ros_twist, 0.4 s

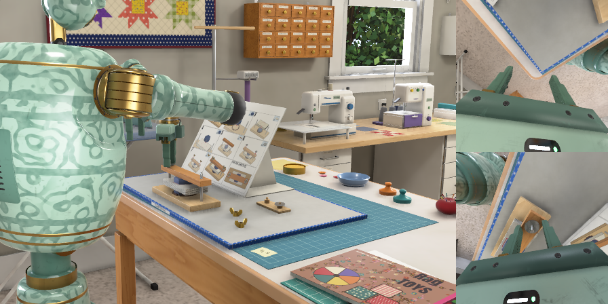R 443 -23 113, 0 0 -100, 93 37 0, 41. L 527 197 165, 1 0 -100, -96 -28 -1, 76. Base. Camera -866 -1137 484, 81 55 -20, 57 -82 1

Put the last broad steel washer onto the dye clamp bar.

right_twist: {linear: {x: 0.000, y: -0.001, z: 0.018}, angular: {x: 0.00, y: 0.00, z: 0.00}}
right_gripper: {position: 0.046}
left_twist: {linear: {x: 0.000, y: 0.000, z: 0.000}, angular: {x: 0.00, y: 0.00, z: 0.00}}
left_gripper: {position: 0.076}
cmd_vel: {linear: {x: 0.000, y: 0.000}, angular: {z: 0.000}}
